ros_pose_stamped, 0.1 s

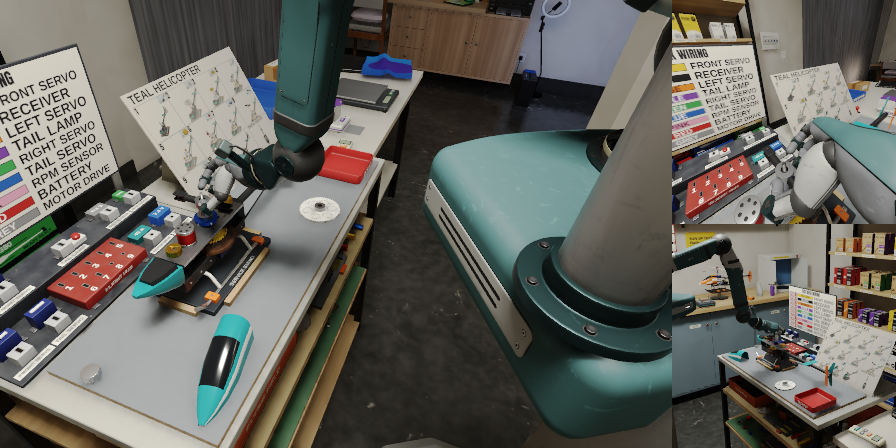R 424 474 181, -7 72 -69, 100 9 0, 26, tips 16 18 107, 16 76 107, 6 44 74. Base. Camera -188 359 604, 76 -17 -63, -18 -98 5
pose: {position: {x: 0.4236, y: 0.4743, z: 0.1812}, orientation: {x: -0.620, y: -0.680, z: -0.263, w: 0.289}}
gripper: {position: 0.0261}
thumb: {thumb_x: 0.0162, thumb_y: 0.0185, thumb_z: 0.1065}
index: {index_x: 0.0162, index_y: 0.0755, index_z: 0.1074}
middle: {middle_x: 0.0062, middle_y: 0.0437, middle_z: 0.0741}
base: {forward: 0.0000, left: 0.0000, turn_left: 0.000}

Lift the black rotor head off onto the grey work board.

pose: {position: {x: 0.4238, y: 0.4735, z: 0.1699}, orientation: {x: -0.620, y: -0.681, z: -0.263, w: 0.290}}
gripper: {position: 0.0204}
thumb: {thumb_x: 0.0167, thumb_y: 0.0223, thumb_z: 0.1061}
index: {index_x: 0.0168, index_y: 0.0707, index_z: 0.1074}
middle: {middle_x: 0.0062, middle_y: 0.0439, middle_z: 0.0742}
base: {forward: 0.0000, left: 0.0000, turn_left: -0.001}
